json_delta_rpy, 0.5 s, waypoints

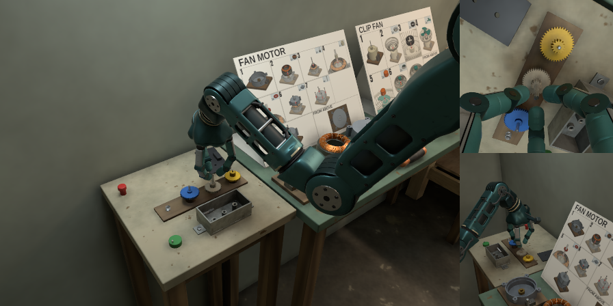R 520 83 67, 0 0 -100, -98 22 0, 18, tips 0 -18 153, 15 9 153, -15 9 153. Base. Camera -24 519 606, 61 -55 -57, -68 -74 -1

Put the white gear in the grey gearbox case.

{"arm": {"position": {"x": -0.4, "y": -0.5, "z": -13.2}, "rotation": {"roll": -0.2, "pitch": 0.0, "yaw": 0.4}, "grip": 0.09, "thumb": {"thumb_x": 0.0, "thumb_y": 3.0, "thumb_z": 0.0}, "index": {"index_x": -3.0, "index_y": -2.0, "index_z": 0.0}, "middle": {"middle_x": 3.0, "middle_y": -2.0, "middle_z": 0.0}}, "base": {"forward": -0.1, "left": 0.0, "turn_left": 0.0}}
